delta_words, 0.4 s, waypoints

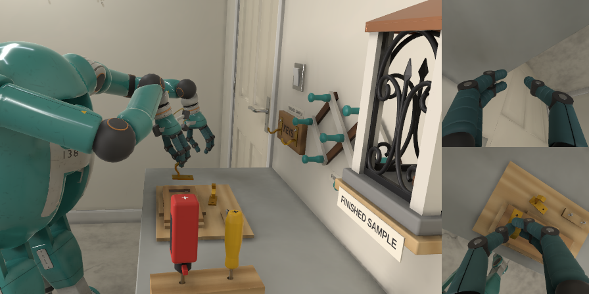R -104 345 1140, 35 93 13, 64 -14 -75, 0, tips 0 -9 145, 12 2 144, -12 13 147. L -52 390 1453, 27 95 13, -82 16 54, 28, tips 0 23 146, 12 -22 147, -12 -22 147. Base. Camera 471, 1 25 97, 100 -4 0

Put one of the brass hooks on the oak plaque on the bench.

R left 11 down 24 near 9 tipaway 1 cw 4 tipleft 1 open 1t500508496i500499499m500488495 L right 0 close 1t500500500i500500500m500500500 B500500500
